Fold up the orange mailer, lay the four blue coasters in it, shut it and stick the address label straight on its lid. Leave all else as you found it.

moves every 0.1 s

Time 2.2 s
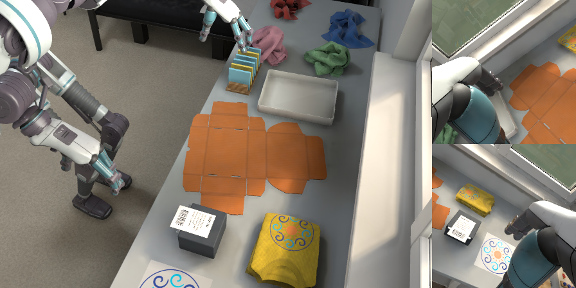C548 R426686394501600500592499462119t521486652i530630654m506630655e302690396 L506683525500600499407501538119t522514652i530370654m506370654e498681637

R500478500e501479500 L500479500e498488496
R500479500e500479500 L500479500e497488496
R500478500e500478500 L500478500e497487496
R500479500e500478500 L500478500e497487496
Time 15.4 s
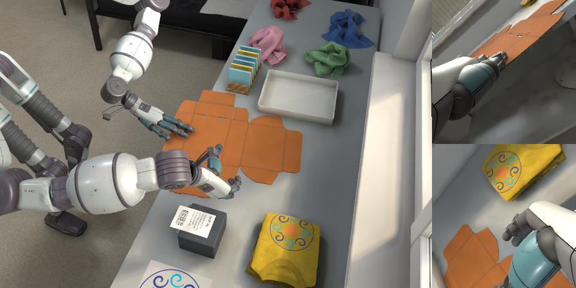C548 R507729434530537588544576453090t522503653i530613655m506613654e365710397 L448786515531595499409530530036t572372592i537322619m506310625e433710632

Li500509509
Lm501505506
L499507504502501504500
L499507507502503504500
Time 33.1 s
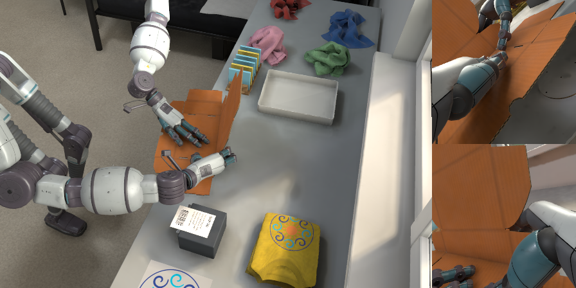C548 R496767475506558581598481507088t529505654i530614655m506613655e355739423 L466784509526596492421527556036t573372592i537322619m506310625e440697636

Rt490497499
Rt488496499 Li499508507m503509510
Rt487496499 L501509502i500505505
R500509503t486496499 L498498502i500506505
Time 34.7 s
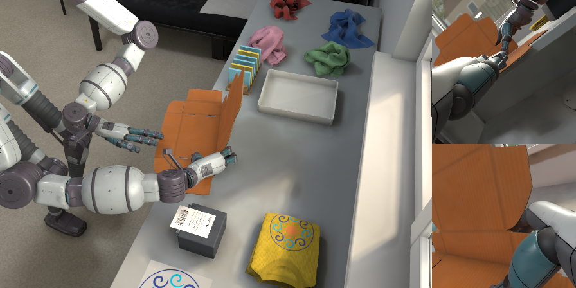C548 R496766476505558582598483506090t525503653i530613655m506613654e356738422 L424787494554584500416553515035t572372592i538323619m506311626e422735604

L476530476498490486500e439548468
Rt473497496 L488532484498494487500e446536483
Ri499500500 L502535492498497489500e455525497
Rt473497495 L514533497499500492500e463517505
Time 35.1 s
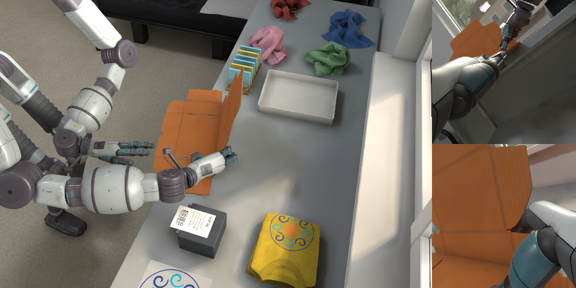C548 R496766476505557582598483506090t524503654i529613655m506613654e356738422 L422800489567574503426567506035t572372592i538323619m506311626e399750596

Rt472497495 L521526497499501494500e469513507
L527513497e482507507
Ri501500500 L527501497
Rt472497495 L519491498
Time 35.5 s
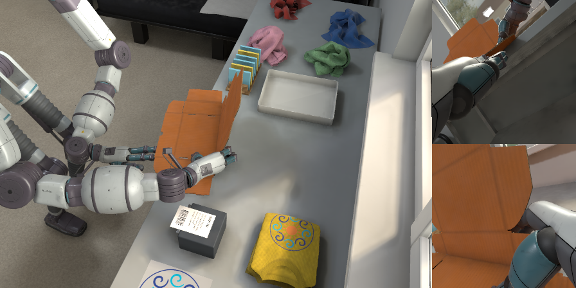C548 R496766476505557582598483506090t523503653i529613655m506613654e356738422 L432803488570572503428569507035t572372592i538323619m506311626e392754598

Rt472497495 L507487500m500500501
Rt471498494 L501485500
Ri500501500 L501486500500500501500m500498498
Rt471498495 L502487500m499497497
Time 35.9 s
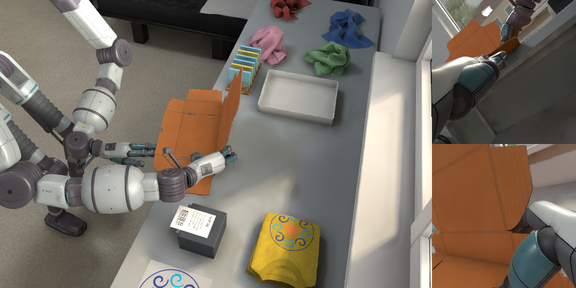C548 R496766476505557582598483505090t522502653i530613655m506613654e356738422 L432797488568573502427568507033t572372592i538323620m507316632e393753600

L503487500500500501500m499494493e506497501
R499513500498499495500 L504487499500500502500m498492491e507497501
L504486499500499502500m498491489e506497501
L505486499500499503500m498489488
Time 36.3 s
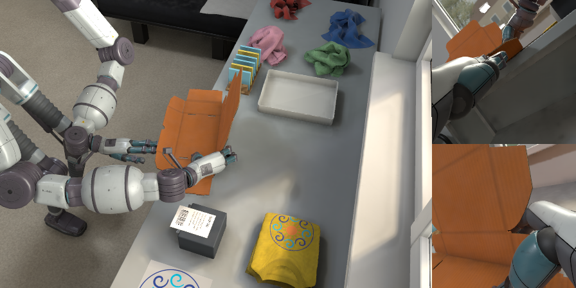C548 R496766476505557582598483505090t523503653i530613655m506613654e356738422 L432792488566575503425565507031t572372592i538323620m507318634e395752600

L506486499500500503500m498488486
L507486499500500503500m498487485
L507486499501500503500m498488484
Rt472498495 L509486499501500505500m498489486
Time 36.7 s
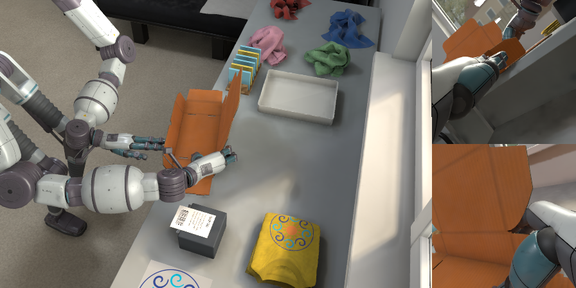C548 R496766476505557582598483505090t522503653i530613655m506613654e356738422 L434787488561579503421560508034t572372592i538323620m505313629e397751601

L511486499501500507500m499490486
Rt473498495 L515486499501499509500m500497495e511495500
L517487499501499511500m500497494e513494499
L521487498502500514500m500498495e514493499
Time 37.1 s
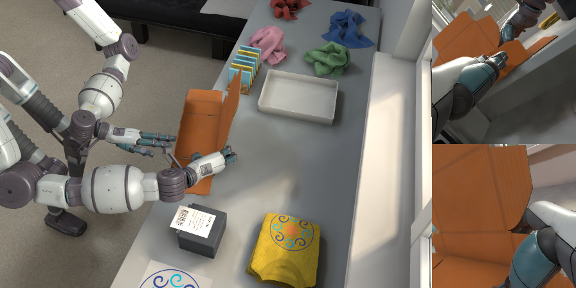C548 R496766476505557582598483506090t523503653i530613655m506613654e356738422 L438781487550587504413549508035t572372592i538323620m506310626e401749602

Rt474498495 L521490498502500516500m500493489e512494499
R499513500i500499500 L515494498501500511500m500498495
Lm500494489
Rt474499496 L502502500500500502500m501497492
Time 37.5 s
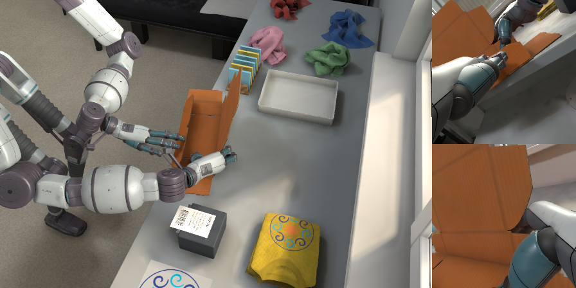C548 R496766476505557582598483506090t523502653i530613655m506613654e355738422 L442779487539592505408539508037t572372592i538323620m505306619e404747601

Lm501499495
Rt474500496 Lm501500499
L502502499m501500501
L503503499m501501503
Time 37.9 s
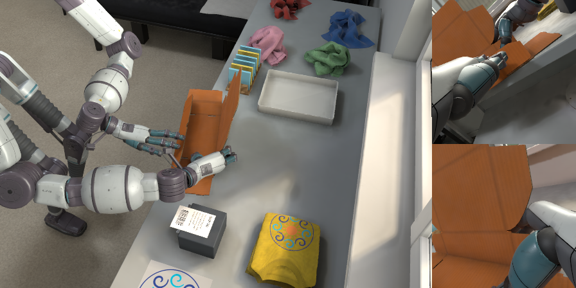C548 R496766476505558582598483506090t523503653i530613655m506613654e356738422 L442779487539592505408539508038t572372592i538323620m506305616e404747601

Rt473500496 L506505499500500503500m501501503
Ri500501500 L509508499500500505500m501502504
Rt473500496 L508511500m501503505
L505513500m501504506
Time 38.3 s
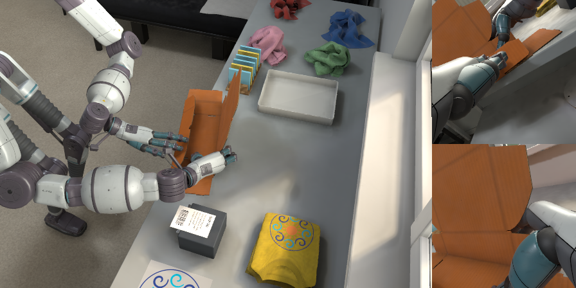C548 R496766476505558582598483506090t523503653i530613655m506613654e356738422 L444781487537593505407537508039t572372592i538322619m506304616e404747601

Lm501507509
Rt474500495 L502507500501500503500m501508511
L503506499
Lm500509512
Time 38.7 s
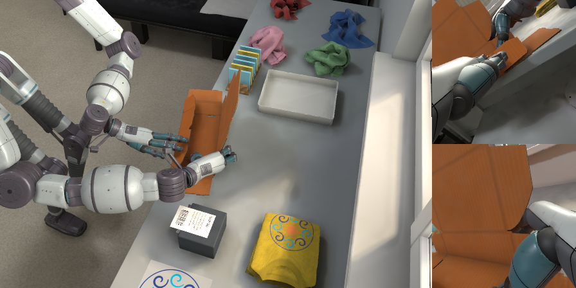C548 R496766476505557582598483506090t522503653i530614655m506613654e355738422 L444782487539592505408538508039t572372592i538322619m506304617e403747601

Li500501501m501509512
Rt475500496 Lm501510513
Li500501501m501511514
Rt475501496i500499500 Lm501512514
Lm501510512
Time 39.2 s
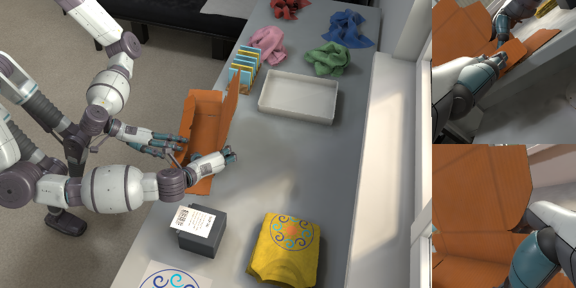C548 R496766476505557582598483506089t522503652i530613655m506613654e355739422 L445781487539592505408539508038t572372592i538323620m506305619e403747601

Lm501511513
Rt475502497 Lm501511513
Lm501512514
Rt475503497 Lm502513515
Lm502514516
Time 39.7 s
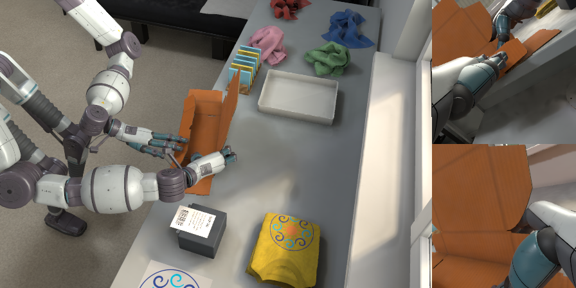C548 R496766476505558582598483506088t523504653i530613655m506613654e355738422 L445781487540592505408539508037t572372592i538323620m506307621e404747601

Rt475502496 Lm502515517
Lm502515516
Rt475501496
Ri500501500
Lm502515515
hold
Rt475501496 Lm502516515
Rt475500496 Lm502516516
Lm502516516
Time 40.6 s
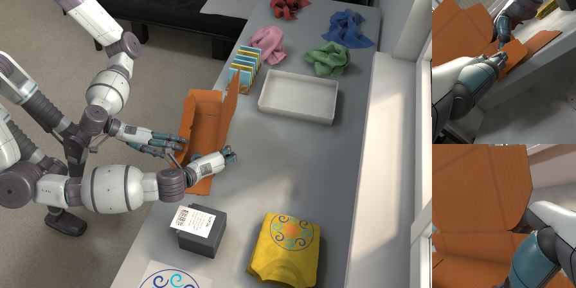C548 R496766476505558582598483506089t523504653i530614655m506613654e355738422 L445781487540591505409540508036t572372592i538323620m506310625e404747601

Rt475500497
Lm502516516
Ri500499500
hold
Rt475499496 L500507501m502517515
L491501502500501504500e499500503
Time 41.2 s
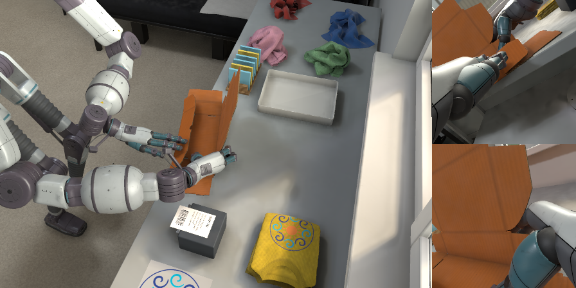C548 R496766476505558582598483506089t523504654i530613655m506613654e356738422 L444781487541591505409540508034t572372592i538323620m507313629e403747601

L481495504500501501500e496501503
Rt475498496 L472490508500500501500m500512510e492503505
L467485512m499507506e485506507
L466479517501500504500m499497498e468513512
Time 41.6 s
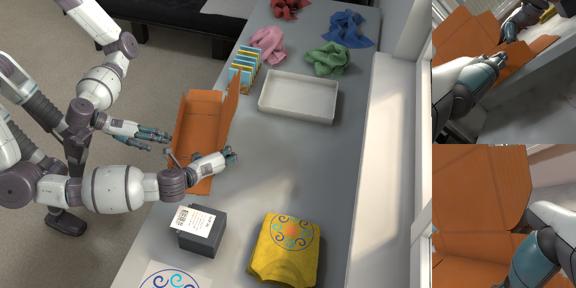C548 R496766476505558582598483506089t523503653i530613655m506613654e356738422 L432775491541591504409541508026t572372592i538323620m507329642e400749604

L471476520501500504500m499489491e457517513
Rt475498496 L484484514m499488490e469512508
L496495505m499489489e488504502
Lm500492492
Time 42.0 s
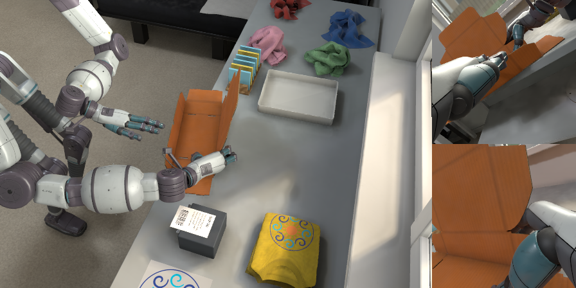C548 R496766476505558582598483506089t523503653i530613655m506613654e356739422 L425769496539592505408538509033t572372592i538323620m506315630e388753608

Rt476497496
L501501499500500501500
Rt476498496 Lm500499499
Lt505503502i499502503m500500501
